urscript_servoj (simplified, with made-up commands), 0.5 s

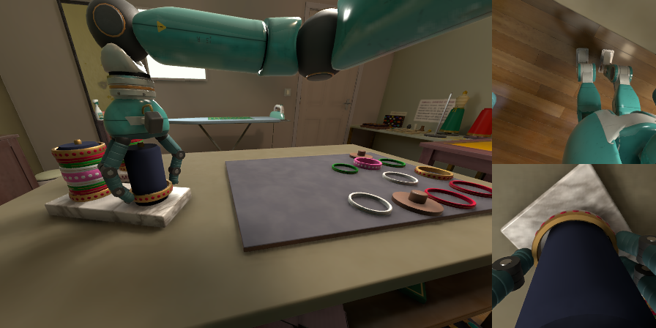R joints 93 42 -66 92 -97 92 144, 506 -60 52, -1 2 -100, -25 97 2, 64, tips 0 -41 145, 12 40 147, -12 40 147. L joints 105 68 -37 124 -57 115 0, 328 179 304, 0 0 -100, 0 -100 0, 126, tips 0 75 145, 12 -74 147, -12 -74 147. Torso joints 435. Base. Head -34 20. Camera 181 -52 192, 78 -53 -34, -56 -83 0
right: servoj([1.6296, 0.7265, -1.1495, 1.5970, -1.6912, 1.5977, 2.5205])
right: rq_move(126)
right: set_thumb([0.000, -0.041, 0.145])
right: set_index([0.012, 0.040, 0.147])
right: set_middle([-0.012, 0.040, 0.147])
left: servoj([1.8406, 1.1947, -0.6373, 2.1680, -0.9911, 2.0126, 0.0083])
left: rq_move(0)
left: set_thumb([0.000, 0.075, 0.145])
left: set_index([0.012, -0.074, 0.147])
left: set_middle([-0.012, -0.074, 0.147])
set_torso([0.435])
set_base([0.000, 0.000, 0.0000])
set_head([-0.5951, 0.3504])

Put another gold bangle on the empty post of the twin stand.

right: servoj([1.6218, 0.7239, -1.1535, 1.5943, -1.6995, 1.5896, 2.5181])
right: rq_move(114)
right: set_thumb([0.000, -0.043, 0.145])
right: set_index([0.012, 0.043, 0.147])
right: set_middle([-0.012, 0.042, 0.147])
left: servoj([1.8404, 1.1938, -0.6380, 2.1669, -0.9920, 2.0128, 0.0076])
set_head([-0.5923, 0.3494])
